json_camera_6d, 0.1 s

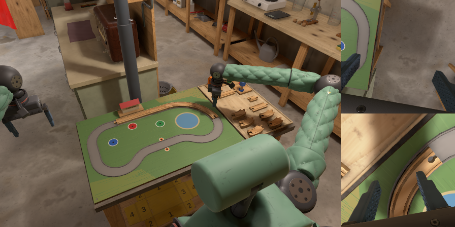R 255 -71 1366, 2 73 68, -8 68 -73, 54. L -494 52 842, 2 73 68, -91 30 -30, 110. Base. Camera 965, -2 -73 -68
{"right": {"position": [0.255, -0.071, 1.366], "rotation": [0.996, 0.045, -0.074, -0.084, 0.682, -0.727], "gripper": 0.054}, "left": {"position": [-0.494, 0.052, 0.842], "rotation": [0.421, 0.611, -0.670, -0.907, 0.301, -0.296], "gripper": 0.110}, "base": [0.000, 0.000, 0.000]}

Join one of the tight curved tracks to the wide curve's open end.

{"right": {"position": [0.322, -0.060, 1.353], "rotation": [0.976, -0.163, 0.147, 0.218, 0.660, -0.719], "gripper": 0.054}, "left": {"position": [-0.493, 0.052, 0.842], "rotation": [0.421, 0.611, -0.670, -0.907, 0.300, -0.297], "gripper": 0.110}, "base": [0.000, 0.000, 0.000]}
